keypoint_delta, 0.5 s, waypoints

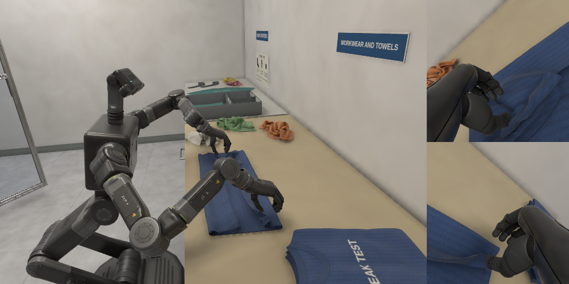R 151 588 827, 19 98 1, 98 -19 8, 32, tips 15 24 124, 21 70 125, 4 70 126, -13 70 122, -28 72 109. L 3 574 1290, 10 100 1, -99 10 -12, 32, tips 15 -23 124, 21 -70 125, 4 -70 126, -12 -70 121, -28 -72 109. Base. Camera 1458, -2 37 93, 100 6 0

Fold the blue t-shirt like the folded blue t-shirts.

R547485517434489493435517496t500500500i500500500m500500500r500500500l500500500 L559481513460491495451509494t500500501i499500500m500500500r500500500l499500501 B500500500
